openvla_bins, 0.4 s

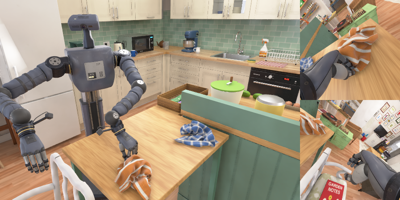R -430 264 806, 13 95 27, 64 12 -76, 29, tips 15 25 124, 21 69 125, 4 69 125, -12 69 122, -28 71 109. L -111 297 991, 0 94 35, -82 -20 53, 0, tips 15 -35 126, 21 -50 126, 3 -51 126, -12 -48 121, -28 -50 109. Base. Camera 679, -2 -92 -40

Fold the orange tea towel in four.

128 128 128 128 128 128 75 128 128 128 128 128 128 128 128 128 128 128 128 128 128 128 128 128 128 128 128 128 0 131 105 117 126 139 123 129 132 125 128 128 128 128 128 128 128 128 128
